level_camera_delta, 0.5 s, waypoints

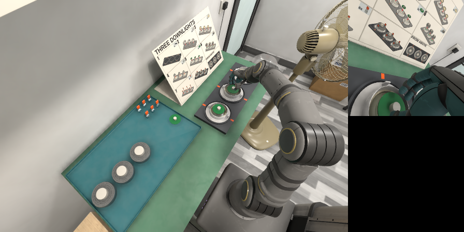R 260 612 525, -2 100 1, -22 -1 97, 28, tips 13 19 104, 20 60 105, 5 59 105. Base. Camera 688, -4 86 51, 100 5 0

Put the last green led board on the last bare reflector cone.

R358480362500457499500t500499500i500500500m500499500 B500500500
